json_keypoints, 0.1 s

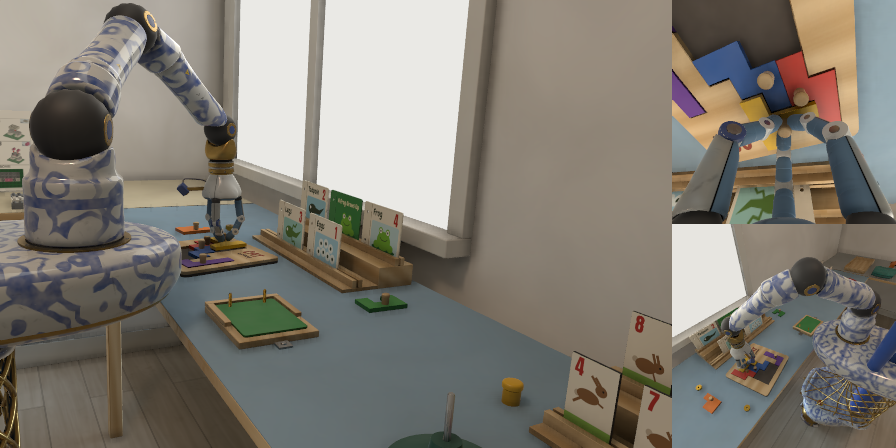R 462 355 780, 3 -4 -100, 70 71 -1, 8, tips 0 -11 146, 11 7 145, -11 6 146. Base. Camera -139 -969 1127, 56 80 -21, 82 -56 6
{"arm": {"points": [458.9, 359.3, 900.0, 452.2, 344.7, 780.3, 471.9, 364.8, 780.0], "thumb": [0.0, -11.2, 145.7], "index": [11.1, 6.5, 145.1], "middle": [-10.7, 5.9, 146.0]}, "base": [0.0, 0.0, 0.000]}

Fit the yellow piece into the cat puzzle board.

{"arm": {"points": [458.7, 360.8, 895.7, 455.1, 347.6, 776.0, 469.1, 361.9, 775.7], "thumb": [0.0, -0.3, 139.9], "index": [-3.4, -1.7, 136.8], "middle": [5.0, -2.1, 136.2]}, "base": [0.1, 0.0, 0.000]}
